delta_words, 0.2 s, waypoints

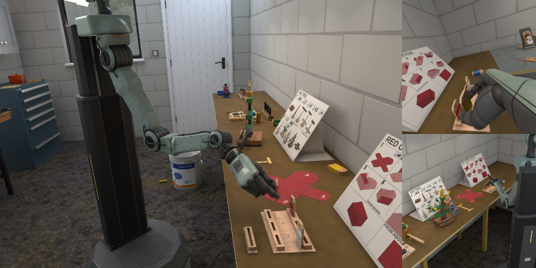R 213 501 865, 75 65 -13, -17 0 -99, 21, tips 20 30 149, 20 85 149, 8 54 75, -13 51 68. Base. Camera 601, -2 32 95, 100 6 0

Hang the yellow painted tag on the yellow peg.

R left 19 up 9 away 101 ccw 1 close 16t501511498i502489498m500499501r500500500 B499500500
